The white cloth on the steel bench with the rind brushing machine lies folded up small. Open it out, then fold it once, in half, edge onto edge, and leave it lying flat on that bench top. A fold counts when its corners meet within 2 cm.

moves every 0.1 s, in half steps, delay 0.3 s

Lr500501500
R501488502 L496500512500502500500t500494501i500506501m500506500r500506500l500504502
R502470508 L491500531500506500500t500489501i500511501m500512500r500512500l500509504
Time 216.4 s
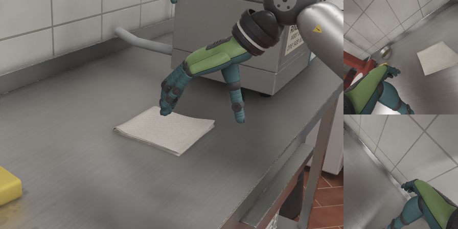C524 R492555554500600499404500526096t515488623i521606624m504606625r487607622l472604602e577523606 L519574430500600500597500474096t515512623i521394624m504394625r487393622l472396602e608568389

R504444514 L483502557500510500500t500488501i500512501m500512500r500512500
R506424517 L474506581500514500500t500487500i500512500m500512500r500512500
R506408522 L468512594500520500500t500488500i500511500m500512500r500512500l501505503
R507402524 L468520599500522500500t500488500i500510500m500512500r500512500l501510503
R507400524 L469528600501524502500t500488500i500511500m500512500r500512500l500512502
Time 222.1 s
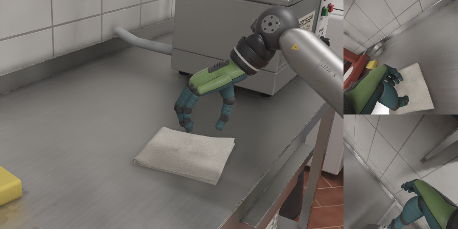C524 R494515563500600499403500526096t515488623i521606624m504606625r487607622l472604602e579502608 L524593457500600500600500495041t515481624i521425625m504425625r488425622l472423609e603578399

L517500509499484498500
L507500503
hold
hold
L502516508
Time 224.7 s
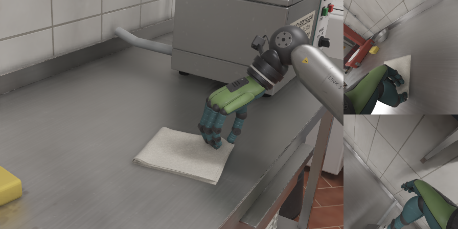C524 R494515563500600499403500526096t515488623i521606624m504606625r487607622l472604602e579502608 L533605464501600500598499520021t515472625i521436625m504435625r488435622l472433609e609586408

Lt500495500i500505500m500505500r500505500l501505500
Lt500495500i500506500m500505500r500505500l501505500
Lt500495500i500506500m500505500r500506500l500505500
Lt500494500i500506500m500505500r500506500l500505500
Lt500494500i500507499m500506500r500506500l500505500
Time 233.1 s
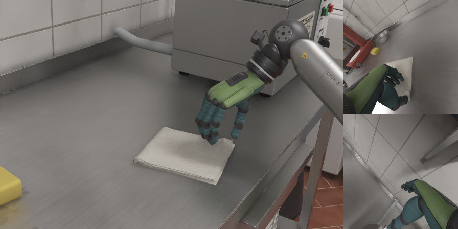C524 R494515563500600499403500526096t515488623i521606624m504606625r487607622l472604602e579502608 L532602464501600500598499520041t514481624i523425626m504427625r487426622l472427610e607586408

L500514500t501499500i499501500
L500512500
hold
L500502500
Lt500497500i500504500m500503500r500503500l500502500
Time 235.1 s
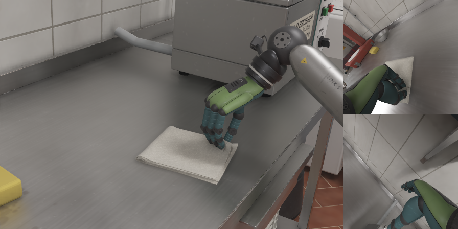C524 R494515563500600499403500526096t515488623i521606624m504606625r487607622l472604602e579502608 L532605464501600500598499520005t515466625i521449626m504445626r488447622l472442609e609586408

Lt500492498i499504499m500503499l501505500
Lt501486496i499506498m501505498
Lt501482495i499509497m501505497
hold
hold
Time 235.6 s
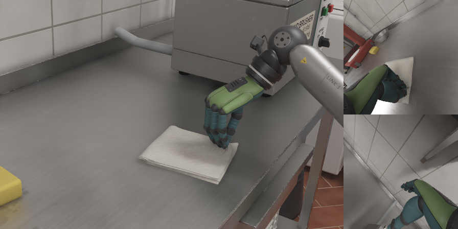C524 R494515563500600499403500526096t515488623i521606624m504606625r487607622l472604602e579502608 L532605464501600500598499520000t515465626i521450625m503450627r488453622l472450610e609586408

hold
Lt501484494
hold
L500500500
L496486500
L489472502
L488464503
L490468503
L494480501
hold
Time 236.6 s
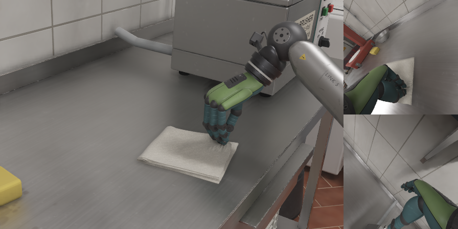C524 R494515563500600499403500526096t515488623i521606624m504606625r487607622l472604602e579502608 L531602464501600500598499520000t515463625i522450626m504451626r488453622l473451609e606586408

hold
hold
L489486504502504499500
L477470512501506497500
L460454519500508496500
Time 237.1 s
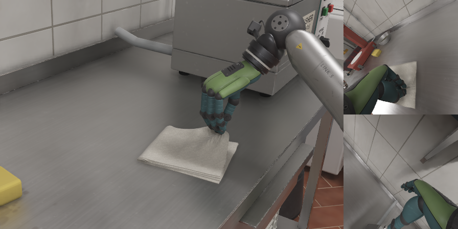C524 R494515563500600499403500526096t515488623i521606624m504606625r487607622l472604602e579502608 L530597465501600500598499520000t515463625i522450626m504451626r488453622l473451609e603586410

L446446526500510493500
L434448530500512493500
L428454532501512495500
L425462534501512495500
L420472534499512494500
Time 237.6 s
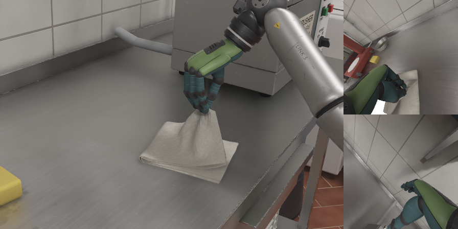C524 R494515563500600500403500526096t515488623i521606624m504606625r487607622l472604602e579502608 L520587469505600500599495513000t515463625i522450626m504451626r488453622l473451609e590585415

L417488536499512494500
L417504536501512495500
L418518535501512495500
L420528534500512496500
L426542533500512496500
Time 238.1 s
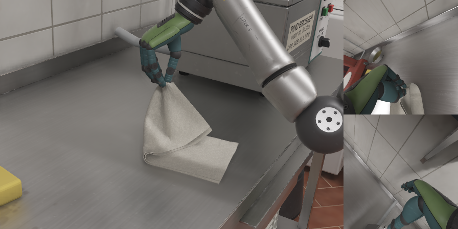C524 R494515563500600500403500526096t515488623i521606624m504606625r487607622l472604602e579502608 L499580478512599499599488502000t515463625i522450626m504451626r488453622l473451609e569578427

L435554528501512495500
L451554520501510497500
L464550515501508497500
L474544511501506497500
L480538510501504497500
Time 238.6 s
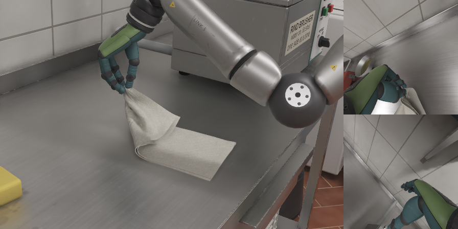C524 R494515563500600500403500526096t515488623i521606624m504606625r487607622l472604602e579502608 L480590486518598498598482491000t515463625i522450626m504451626r488453622l473451609e558572439

L484534508500504500500
L487530506500504500500
L494520501
hold
hold
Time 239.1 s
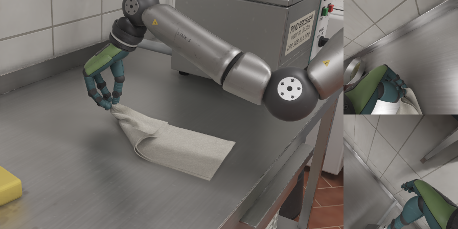C524 R494515563500600500403500526096t515488623i521606624m504606625r487607622l472604602e579502608 L474600489520598497597479486000t515463625i522450626m504451626r488453622l473451609e557571444

hold
L498498501t501485495r500499500l499500500
L497498502t501493497i499501499m500497499r499493501l498494501
L497496502t500507499i499486502m500488500r499480502l497482501
L497496502t500518500i500477500m500478501r499472501l500476500
Lt500520500i499479499m500483500r501480500
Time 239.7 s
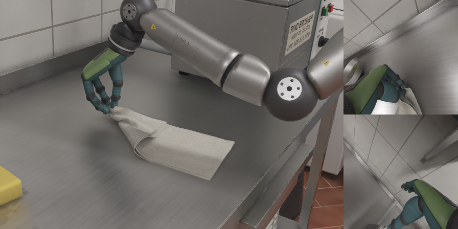C524 R494515563500600499403500526096t515488623i521606624m504606625r487607622l472604602e579502608 L473601489520598497597479485000t515463625i522450626m504451626r488453622l473451609e557572444

L498496501t500513500i499487498m500486499r501490498
L498482501499496503500t500505500l501494499
L498470501500490504500t500501500i500498500m500496500
L500462500500484507500
L502458496498478508500
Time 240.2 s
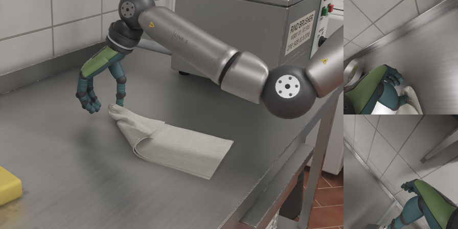C524 R494515563500600499403500526096t515488623i521606624m504606625r487607622l472604602e579502608 L472601490520598497597479485038t515481624i521427625m504429625r488425623l472426610e556571445

L512458488499474510500
L522462475500472512500e513510476
L539470456500470512500e525518459
L550476444498470513500
L555484441499474510500
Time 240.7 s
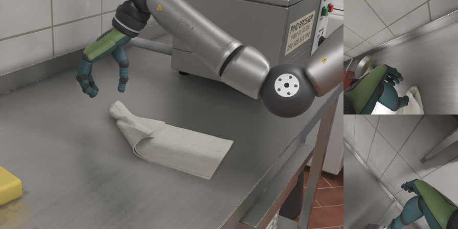C524 R494515563500600499403500526096t515488623i521606624m504606625r487607622l472604602e579502608 L473590489513599499599487502042t515482624i521425625m504425625r488425622l472422609e556571444

L554490442500478507500
L543494451499484505500
L530498468499490503500
L516502483
hold
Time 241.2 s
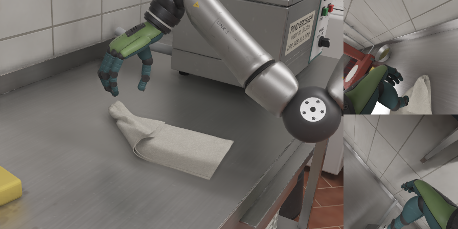C524 R494515563500600499403500526096t515488623i521606624m504606625r487607622l472604602e579502608 L485585475502600501596498527042t515482624i521425625m504425625r488425622l472422609e565577432

hold
hold
L507510512498498501500
L516524526498496501500
L524546539500494500500
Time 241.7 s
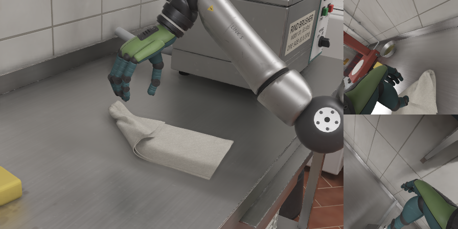C524 R494515563500600499403500526096t515488623i521606624m504606625r487607622l472604602e579502608 L489584471501600501595499531042t515482624i521425625m504425625r488425622l472422609e569578429

L527562545502492499500
L521566534500490500500
L512558521500492500500e518516510
L506544510500496500500
L501528502500498500500
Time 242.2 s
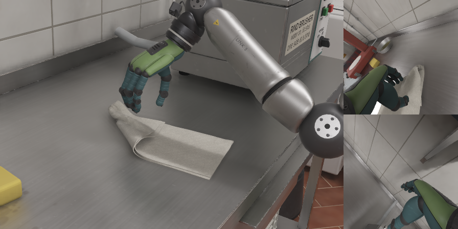C524 R494515563500600499403500526096t515488623i521606624m504606625r487607622l472604602e579502608 L494595479501600501593499536042t515482624i521425625m504425625r488425622l472422609e572583433

L501518502
L500514500
L500508500
hold
Lt500497500i500502500m500502500r500503500l500503500
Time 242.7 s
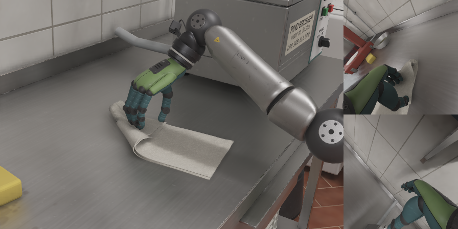C524 R494515563500600499403500526096t515488623i521606624m504606625r487607622l472604602e579502608 L496605481501600500592499539042t515482624i521425625m504425625r488425622l472422609e576586435

Lt500495500i500504500m500505500r500505500l500505500
Li500504500r500505500l500505500
Lt500496500i500504500m500505500r500505500l500505500
Lt500496500i500504500m500505500r500505500l500505500
Li500504500r500505500l500505500
Lt500496500i500504500m500505500r500505500l500505500
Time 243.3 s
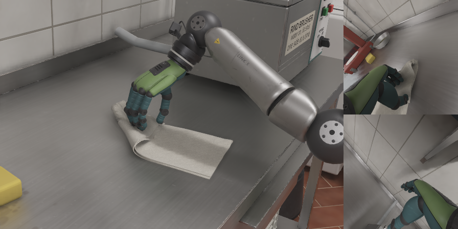C524 R494515563500600499403500526096t515488623i521606624m504606625r487607622l472604602e579502608 L495605481500600500592499539034t515478624i521428625m504430625r488430622l472427609e576586434

Lt500496500i500504500m500505500r500505500l500505500
Lt500496500i500504500m500505500r500505500l500505500
Lt500496500i500504500m500505500r500505500l501505500
Lt500496500i500504500m500505500r500505500l501505500
Lt500496500i500504500m500505500r500505500l500505500
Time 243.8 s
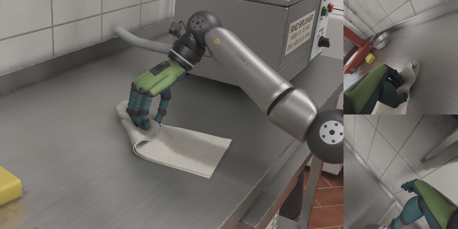C524 R494515563500600499403500526096t515488623i521606624m504606625r487607622l472604602e579502608 L495605481501600500592499539022t515473624i521435625m504437625r488438622l472435609e576586434

Lt500495500i500504500m500505500r500505500l500505500
Lt500495500i500504500m500505500r500506500l500505500
Lt500495500i500504500m500505500r500506500l500505500
Lt500494500i500504500m500506500r500506500l500505500
Lt500494499i500504500m500506499r500505500l500505500
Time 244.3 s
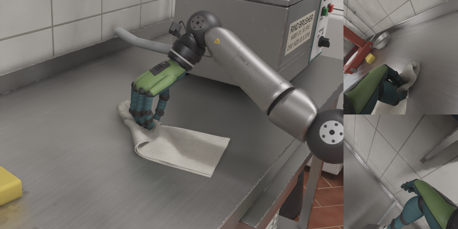C524 R494515563500600499403500526096t515488623i521606624m504606625r487607622l472604602e579502608 L495605481501600500592499539010t515467625i521441625m504444625r488445622l472443609e576586434

Lt500492499i500505500m500506499
Lt500497499i500505500m500505499
Li500506499
Li500507498m501502499
Lt500490498i500503499m501503499
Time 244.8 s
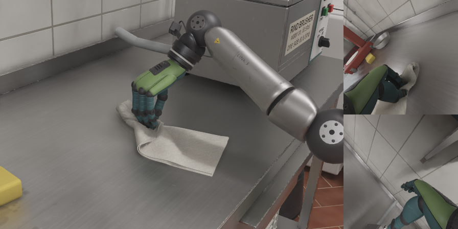C524 R494515563500600499403500526096t515488623i521606624m504606625r487607622l472604602e579502608 L495605481501600501592499539002t515465625i521446626m503449626r487453622l472450609e576586434

Lt501486496i499505498m501504498
Lt501482494i499507497m500505497
Lt501483495
hold
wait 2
L499500498
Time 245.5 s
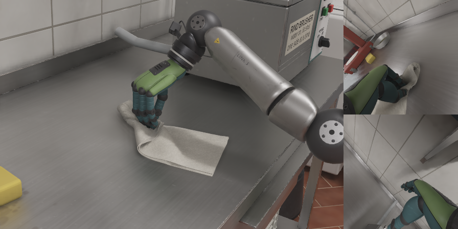C524 R494515563500600499403500526096t515488623i521606624m504606625r487607622l472604602e579502608 L495605481501600501592499539001t515464625i521447626m503450626r488453622l472451609e576586434

L495488499
L491474496
L488466496
L490468495
L493478497
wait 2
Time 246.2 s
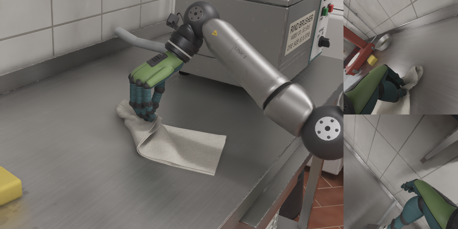C524 R494515563500600499403500526096t515488623i521606624m504606625r487607622l472604602e579502608 L494599480501600500592499539000t515464625i521447626m503450626r488453622l472451609e574585435

hold
L504514502
L509526504
L512532504
L510526505i499508497r500499500
L507516503t501492497i500501499m501498499r499493501l498494501
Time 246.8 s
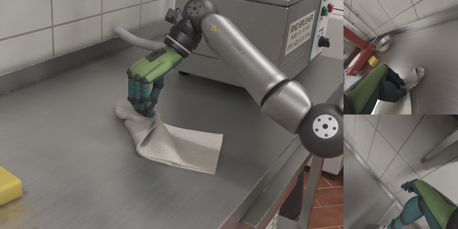C524 R494515563500600499403500526096t515488623i521606624m504606625r487607622l472604602e579502608 L493599480501600500592499539000t515464625i521447626m503450626r488453622l472451609e573584435

Lt500507499i500486501m501485501r499482501l498484502
Lt500517499i500483500m501481500r500474500l500477500
Lt500520500i500481499m501480500r500481499l502479499
Lt500512500m500488499r501490499
Lr501495499l501494499
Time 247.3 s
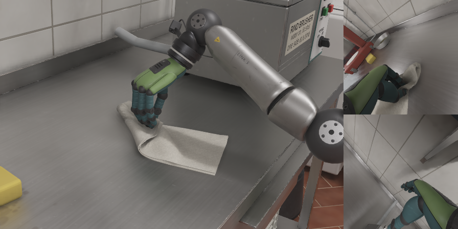C524 R494515563500600499403500526096t515488623i521606624m504606625r487607622l472604602e579502608 L495604481501600501592499539004t515463624i521443626m504445626r487445623l470444611e576586435

hold
hold
hold
hold
L500498500
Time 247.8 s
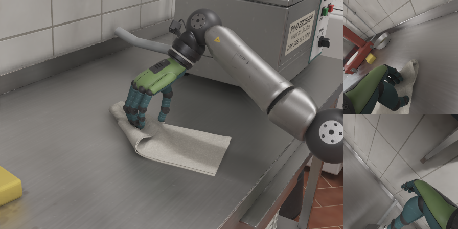C524 R494515563500600499403500526096t515488623i521606624m504606625r487607622l472604602e579502608 L495604481501600500592499539042t515482624i521425625m504425626r488424621l472422609e576586435

hold
L500498500
L500496500
L500484500
L500470500
L500462500
L500460500
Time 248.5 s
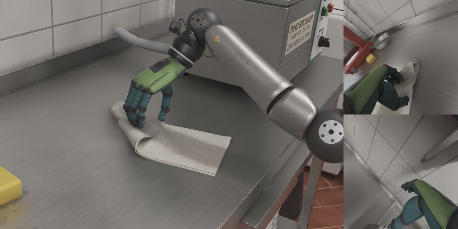C524 R494515563500600499403500526096t515488623i521606624m504606625r487607622l472604602e579502608 L495603481501600501592499539042t515482624i521425625m504425626r488424621l472422609e576586435

L498462501
L500466500
L500480500
hold
hold
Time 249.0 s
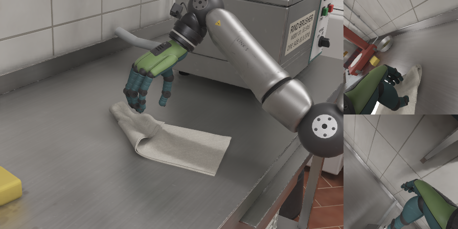C524 R494515563500600499403500526096t515488623i521606624m504606625r487607622l472604602e579502608 L495594481500600501592499539042t515482624i521424625m504425626r488424621l472422609e572584436

hold
L500518504500508500500e504500488
L501534509500518500500
L500546507500524500500
L500548507500526500500
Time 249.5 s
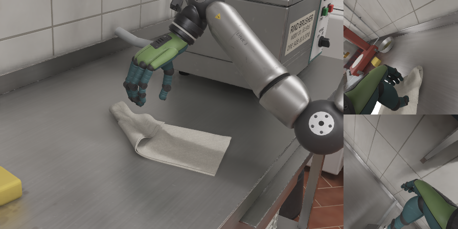C524 R494515563500600499403500526096t515488623i521606624m504606625r487607622l472604602e579502608 L495592481501600501592499539042t515482624i521424625m504425626r488424621l472422609e571583437

L500538504500520500500
L501524502
L500516500
L500514500
L500508500500502500500
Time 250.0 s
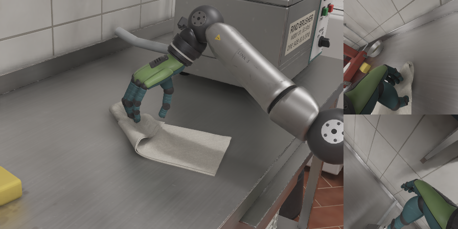C524 R494515563500600499403500526096t515488623i521606624m504606625r487607622l472604602e579502608 L495602483501600500598499520042t515482624i521424625m504425626r488424621l472422609e575584431

hold
L500500500
Lt500497500i500502500m500503500r500502500l500503500
Lt500494500i500504500m500505500r500505500l500505500
Li500504500m500505500l500505500
Lt500495500i500504500m500506500r500505500l500505500
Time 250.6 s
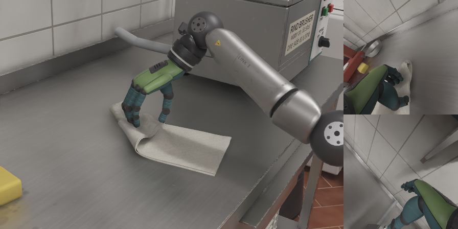C524 R494515563500600499403500526096t515488623i521606624m504606625r487607622l472604602e579502608 L495605483501600500598499519042t515482624i521424625m504425626r488424621l472422609e577585431

Lt500496500i500504500m500506500r500505500l500505500
Lt500496500i500504500m500506500r500505500l500505500
Lt500496500i500504500m500506500r500505500l500505500
Lt500496500i500504500m500506500r500505500l500505500
Lt500495500i500504500m500506500r500505500l500505500
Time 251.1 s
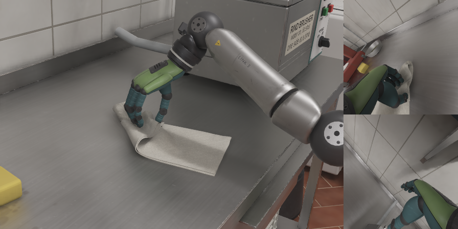C524 R494515563500600499403500526096t515488623i521606624m504606625r487607622l472604602e579502608 L495605483501600500598499519027t515474624i521431625m504434626r488432621l472431609e577585431

Lt500495500i500504500m500506500r500505500l500505500
Lt500495500i500504500m500506499r500505500l500505500
Lt500495500i500505500m500506499r500505500l501505500
Lt500495500i500505500m500506500r500505500l501505500
Lt500494500i500505500m500505500r500505500l500505500
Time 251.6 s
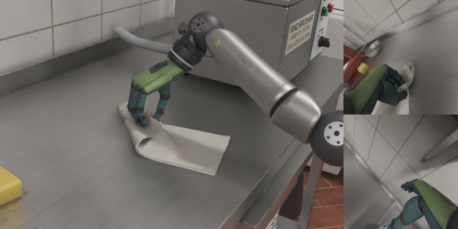C524 R494515563500600499403500526096t515488623i521606624m504606625r487607622l472604602e579502608 L495605483501600500598499519013t515468625i521437625m504443626r488440622l472439609e577585431

Lt500493499i500505500m500506499r500505500l500505500
Lt500492499i500506500m500506499r500505500l500505500
Lt500495499i500507500r500505500l500505500
Li500508499m501503499r500505500
Li499509497
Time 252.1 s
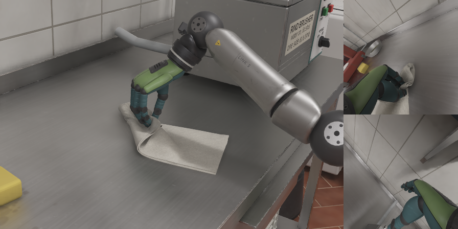C524 R494515563500600499403500526096t515488623i521606624m504606625r487607622l472604602e579502608 L495605483501600500598499519004t515464626i521443626m503449626r488448622l472447609e577585431

Lt501488497i499506498m501505498
Lt501483495i499507497m500506497
Lt502480494i499508497m500507497
hold
hold
hold
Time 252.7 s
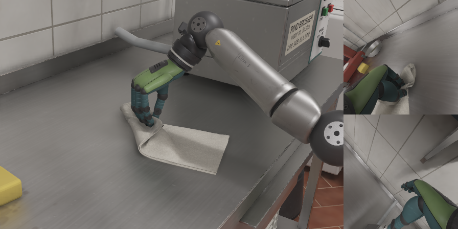C524 R494515563500600499403500526096t515488623i521606624m504606625r487607622l472604602e579502608 L495605483501600500598499519002t515465626i521447626m503450627r488453622l472451609e577585431

hold
L500500500
L496486498
L491472496
L487466494
L490468495
L495480496
hold
L500498500
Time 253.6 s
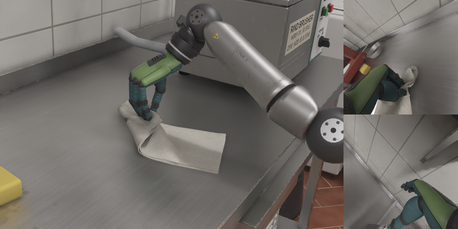C524 R494515563500600499403500526096t515488623i521606624m504606625r487607622l472604602e579502608 L494600482501600500598499519002t515465626i521446626m503450627r488453622l472451609e574584431

hold
L500502500
L505512501
L512524500
L514530501
L513530502m502506497
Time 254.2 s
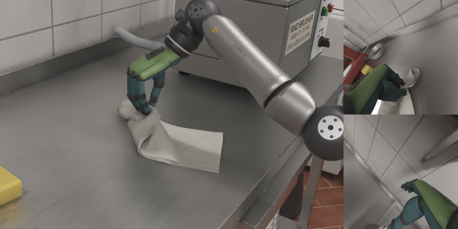C524 R494515563500600499403500526096t515488623i521606624m504606625r487607622l472604602e579502608 L493598482501600500598499519002t515465626i521446626m503450627r488453622l472451609e573583431

Lt501489496i500503498m501499498r499494501l499494501
L503502501t500503498i500491500m500487499r499483502l498487501
Lt500513498i500484500m500483499r500481500l500476500
L500494500t500516499i499484499m501481499r501482499l501482499
L501482497500508500500t500512500m501489499
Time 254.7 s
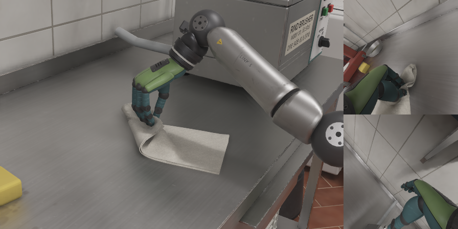C524 R494515563500600499403500526096t515488623i521606624m504606625r487607622l472604602e579502608 L496604482501600500598499519003t515464625i521445626m504448626r487450622l471447610e577585430

L501472497500518500500t500504500i500496499r500494499l501496499
L500468493501524502500m500499500
L501466490501528502500
L502470480500530500500
L500472472500532500500e499472449
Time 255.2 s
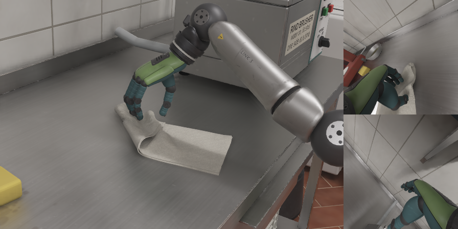C524 R494515563500600499403500526096t515488623i521606624m504606625r487607622l472604602e579502608 L496599481501600500599499511036t515479624i521428625m504428625r488428621l472426609e576584428

L500478461500530500500
L499482456500528500500
L500488458502524499500
L500492465502518499500
L499498479500510500500
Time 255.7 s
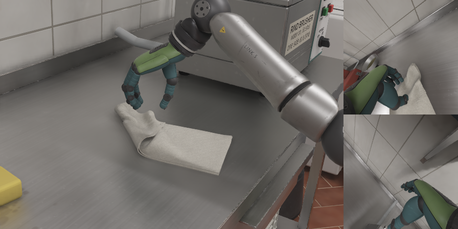C524 R494515563500600499403500526096t515488623i521606624m504606625r487607622l472604602e579502608 L497592474500600499599499483036t515478624i521428625m504428625r488428621l472425609e576578417

L499500494
hold
hold
L502514515500492500500t500503500i500497500m500497500r500497500l500497500
L502530531500482500500
L503546536500472500500
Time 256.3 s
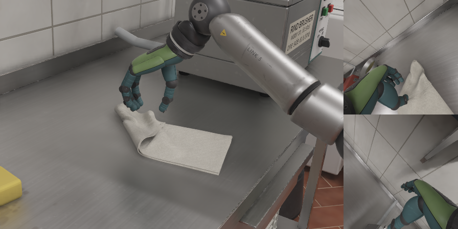C524 R494515563500600499403500526096t515488623i521606624m504606625r487607622l472604602e579502608 L496590468501600500596499471036t515478624i521428625m504428625r488428621l472425609e579574409

L503552528500470500500
L504544519500478500500
L502530508500486500500
L500522500
L499516498
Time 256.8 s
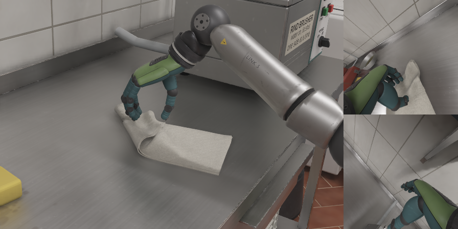C524 R494515563500600500403500526096t515488623i521606624m504606625r487607622l472604602e579502608 L497599475501600500599499489041t515481624i521425625m504425625r488425621l472423609e579580417

L500510500
hold
hold
Lt500497500i500502500m500502500r500502500l500504500
Lt500495500i500504500m500505500r500504500l500506500
